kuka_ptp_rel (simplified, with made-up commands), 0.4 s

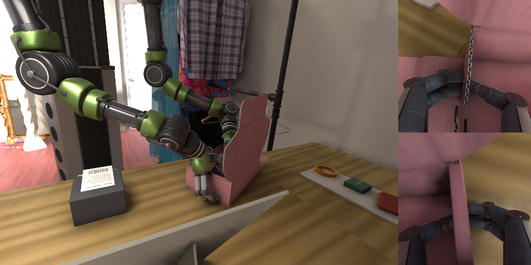R joints -32 6 66 38 -34 88, 522 59 809, 48 0 -88, -1 -100 0, 6, tips 0 -11 129, 12 12 131, -12 12 131. L joints 27 -3 74 58 -73 27, 513 294 817, 64 -3 -77, -2 -100 2, 0, tips 0 7 128, 12 -8 130, -12 -8 130. Torso joints 769. Base. Camera 755 -369 1174, -55 77 -32, 80 60 4

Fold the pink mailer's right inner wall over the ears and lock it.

R: PTP_REL {A1 -0.05, A2 0.75, A3 -2.54, A4 1.96, A5 1.36, A6 -2.22}
R: GRIP(0.0)
L: PTP_REL {A1 -0.02, A2 0.09, A3 -0.07, A4 -0.02, A5 -0.01, A6 0.07}
